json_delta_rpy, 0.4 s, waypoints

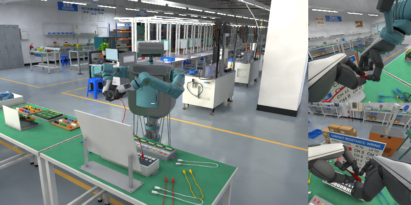R 601 -29 400, -11 58 -80, 91 -26 -31, 10, tips 18 29 107, 18 64 107, 6 44 65. L 606 -15 416, -17 -59 -79, -85 49 -19, 0, tips 15 -37 124, 16 -57 126, 7 -44 64. Base. Camera 1931 724 832, -90 -33 -28, -35 94 1

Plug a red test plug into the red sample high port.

{"right": {"position": {"x": 0.0, "y": -2.2, "z": 3.0}, "rotation": {"roll": -0.1, "pitch": 0.1, "yaw": 0.1}, "thumb": {"thumb_x": 0.0, "thumb_y": -0.5, "thumb_z": -0.2}, "index": {"index_x": -0.3, "index_y": 1.4, "index_z": 0.2}, "middle": {"middle_x": 0.0, "middle_y": -1.0, "middle_z": 9.1}}, "left": {"position": {"x": 0.2, "y": 0.0, "z": 0.4}, "thumb": {"thumb_x": 3.0, "thumb_y": -25.3, "thumb_z": -11.2}, "index": {"index_x": 5.9, "index_y": 29.0, "index_z": -13.8}, "middle": {"middle_x": 0.0, "middle_y": 0.0, "middle_z": -0.2}}, "base": {"forward": 0.0, "left": 0.2, "turn_left": 0.0}}
